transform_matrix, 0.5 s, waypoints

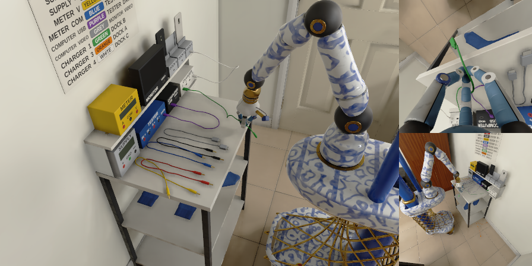R 434 -87 868, 14 -14 -98, 84 55 4, 0, tips 0 -5 149, 7 4 149, -4 5 149. Base. Camera 180 912 1749, 31 -67 -67, -92 -38 -4
matrix: -0.530 0.837 0.138 0.434 0.825 0.546 -0.143 -0.087 -0.195 0.038 -0.980 0.868; gripper: 0.000; thumb: 0.000 -0.005 0.149; index: 0.007 0.004 0.149; middle: -0.004 0.005 0.149
base: 0.000 0.000 0.000

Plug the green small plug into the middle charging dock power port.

matrix: -0.349 0.937 0.003 0.400 0.937 0.349 -0.008 -0.065 -0.009 0.000 -1.000 0.844; gripper: 0.012; thumb: 0.000 0.012 0.140; index: -0.012 -0.007 0.137; middle: 0.014 -0.008 0.136
